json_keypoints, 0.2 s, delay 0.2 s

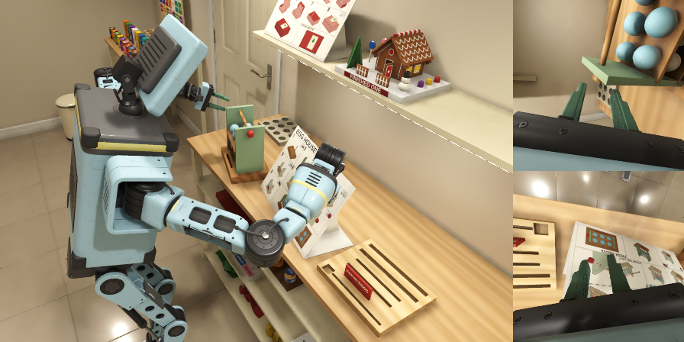R 524 -300 204, -3 21 -98, -47 86 20, 28. L 480 383 256, 89 -18 -42, -41 7 -91, 38. Base. Camera -22 -1081 999, 33 74 -58, 92 -40 1
{"right": {"points": [527.7, -325.2, 321.0, 534.8, -320.1, 199.0, 512.2, -279.2, 208.7]}, "left": {"points": [373.3, 404.9, 306.3, 468.3, 385.4, 230.0, 492.0, 381.2, 282.3]}, "base": [0.0, 0.0, 0.000]}

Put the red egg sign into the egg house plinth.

{"right": {"points": [548.1, -401.8, 297.7, 564.0, -400.7, 176.4, 523.9, -375.0, 180.8]}, "left": {"points": [373.3, 404.8, 306.9, 468.4, 385.3, 230.7, 492.0, 381.2, 282.9]}, "base": [0.1, -0.2, 0.000]}
